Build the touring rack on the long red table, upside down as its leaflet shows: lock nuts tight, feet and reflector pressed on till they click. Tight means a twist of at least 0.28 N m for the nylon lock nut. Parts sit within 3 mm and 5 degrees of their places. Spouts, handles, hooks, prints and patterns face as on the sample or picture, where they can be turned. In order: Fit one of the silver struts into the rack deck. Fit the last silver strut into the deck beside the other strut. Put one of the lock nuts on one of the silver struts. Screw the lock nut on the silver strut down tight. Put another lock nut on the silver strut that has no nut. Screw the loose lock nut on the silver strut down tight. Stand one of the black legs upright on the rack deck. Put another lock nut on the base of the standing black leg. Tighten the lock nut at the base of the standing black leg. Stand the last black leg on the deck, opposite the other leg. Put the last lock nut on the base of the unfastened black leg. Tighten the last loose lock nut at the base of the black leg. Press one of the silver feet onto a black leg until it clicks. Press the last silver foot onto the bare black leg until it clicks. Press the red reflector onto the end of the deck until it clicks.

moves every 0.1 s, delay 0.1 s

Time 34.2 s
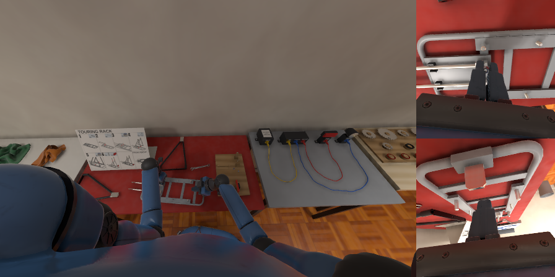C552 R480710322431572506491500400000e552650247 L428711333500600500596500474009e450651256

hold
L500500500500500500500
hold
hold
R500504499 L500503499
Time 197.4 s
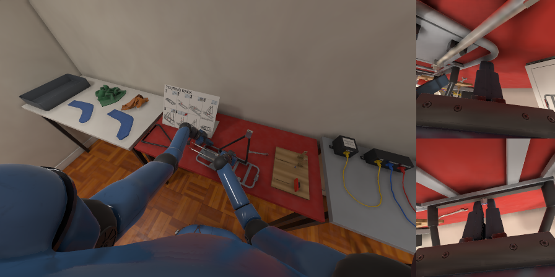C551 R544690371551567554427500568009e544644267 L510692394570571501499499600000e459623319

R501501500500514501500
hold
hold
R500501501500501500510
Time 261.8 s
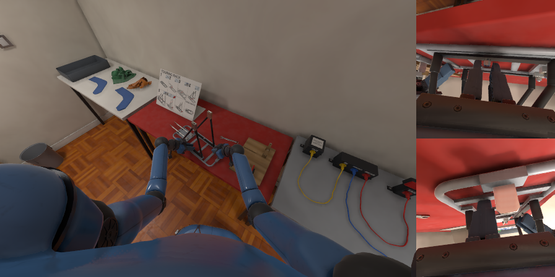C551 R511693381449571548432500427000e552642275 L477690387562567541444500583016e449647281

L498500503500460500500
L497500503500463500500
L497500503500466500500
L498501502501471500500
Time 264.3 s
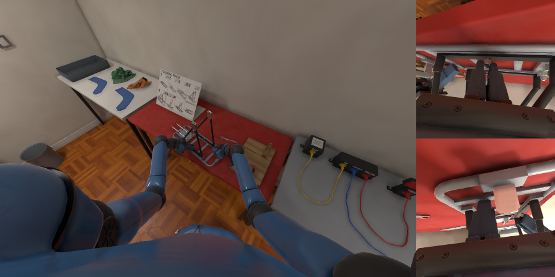C551 R511693381449571548432500427000e552642275 L478689386569566529461500592009e447643290

hold
hold
hold
hold
L500501502500494500500
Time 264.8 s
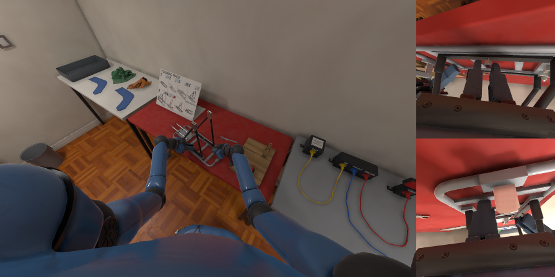C551 R511693381449571548432500427000e552642275 L478689386569566529461500592016e447643290

L499501503500482500500
L499502503499471500500
L498501503499462500500
L498501503500460500500
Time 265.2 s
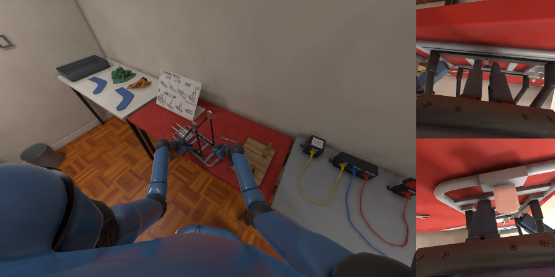C551 R511693381449571548432500427000e552642275 L477689387560567544440501580016e449647281

L498501503500463500500
L498501503500466500500
L498501503500470500500
L498500502501476500484
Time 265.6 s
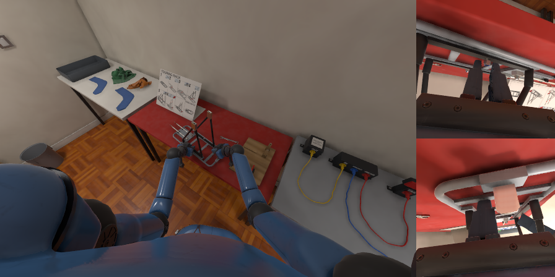C551 R511693381449571548432500427000e552642275 L476689387523567571405500531016e453650267

L498500501500485500500
L498501501500494500500
hold
hold
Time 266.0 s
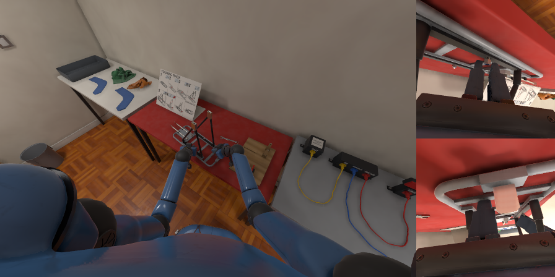C551 R511693381449571548432500427000e552642275 L476689388509566574401500513009e453650266

hold
hold
L501503501499510500500
L501503501499523500500
L502503501499530500500
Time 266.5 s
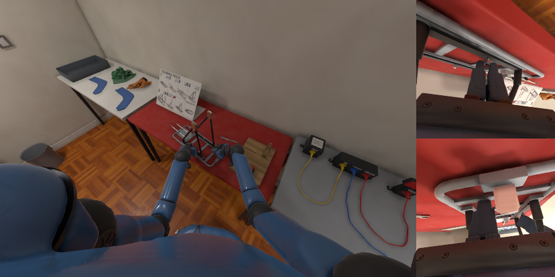C551 R511693381449571548432500427000e552642275 L476689388514567573402500518009e453650266

L502503500500533500500
L502503500500536501500
L503503499500540501500
L502502499500539501500
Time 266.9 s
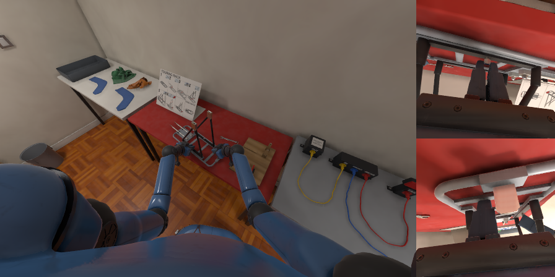C551 R511693381449571548432500427000e552642275 L477689387547567558422501563009e451649274

L502502499500532500500
L501502499501522500510
L501502500501511500507
L501502500500503501500
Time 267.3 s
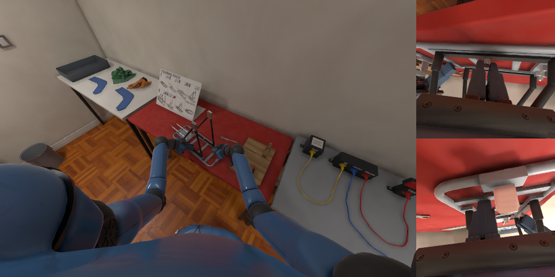C551 R511693381449571548432500427000e552642275 L477689386569566530460500592009e447643290

hold
L500500502500495500500
L499500503500484500500
L499502503500472500500
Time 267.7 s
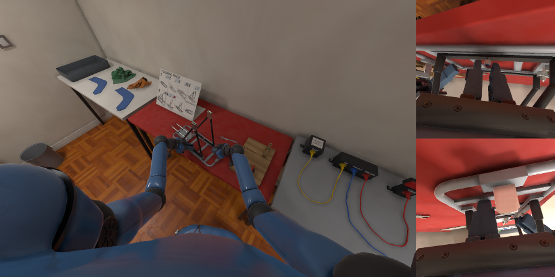C551 R511693381449571548432500427000e552642275 L477689386568566531458500591016e447644289

L499502503500463500500
L498501503500460500500
L498500503500463500500
L498501503500466500500
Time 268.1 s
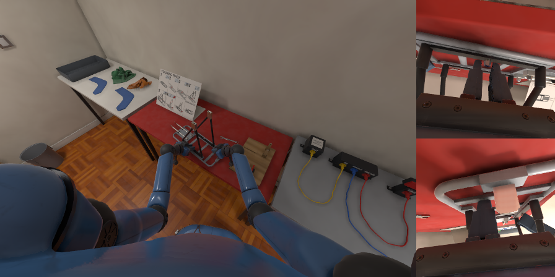C551 R511693381449571548432500427000e552642275 L477689387544567560419500559016e451649273

L498501503500470500500
L497501502500475500484
L498501501500484499500
L499501501500493499500
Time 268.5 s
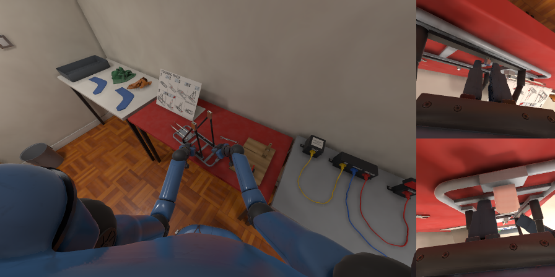C551 R511693381449571548432500427000e552642275 L476689387512567574401500516016e453650266

L499501502500498500500
hold
L500502501500509500500
L501502501499522500500
